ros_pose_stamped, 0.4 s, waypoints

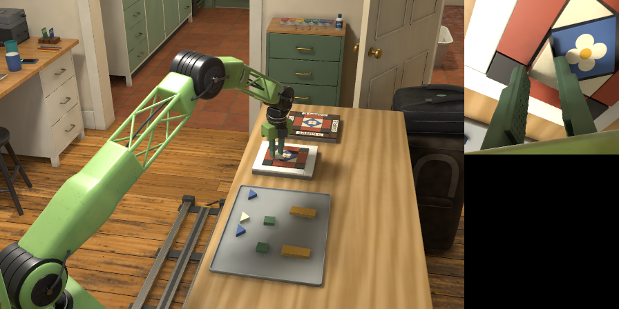R 1084 106 867, 0 0 -100, 97 -23 0, 27. Base. Camera -309 -1047 1886, 62 61 -49, 70 -71 -1
pose: {position: {x: 1.0841, y: 0.1061, z: 0.8670}, orientation: {x: 0.784, y: 0.621, z: 0.001, w: 0.001}}
gripper: {position: 0.0266}
base: {forward: 0.0000, left: 0.0000, turn_left: 0.000}

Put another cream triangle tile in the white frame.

pose: {position: {x: 1.0837, y: 0.1052, z: 0.8645}, orientation: {x: 0.783, y: 0.622, z: 0.002, w: 0.001}}
gripper: {position: 0.0226}
base: {forward: 0.0002, left: 0.0001, turn_left: 0.000}
